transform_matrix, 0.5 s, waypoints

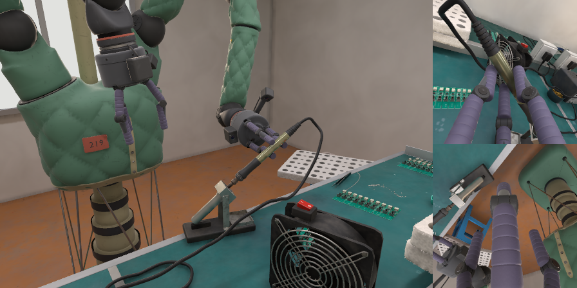R 480 -13 236, 2 14 -99, -29 -95 -14, 74. L 571 239 177, 97 -22 -5, -10 -61 78, 24. Camera 1034 -188 401, -80 49 -33, 53 85 -3
right matrix: 0.957 -0.289 0.016 0.480 -0.288 -0.947 0.141 -0.013 -0.026 -0.140 -0.990 0.236; gripper: 0.074
left matrix: 0.200 -0.097 0.975 0.571 0.759 -0.613 -0.217 0.239 0.619 0.784 -0.049 0.177; gripper: 0.024

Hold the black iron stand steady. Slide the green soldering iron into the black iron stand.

right matrix: 0.958 -0.287 0.021 0.480 -0.287 -0.947 0.144 -0.013 -0.021 -0.144 -0.989 0.236
left matrix: 0.204 -0.102 0.974 0.566 0.758 -0.613 -0.223 0.220 0.619 0.784 -0.048 0.160; gripper: 0.000
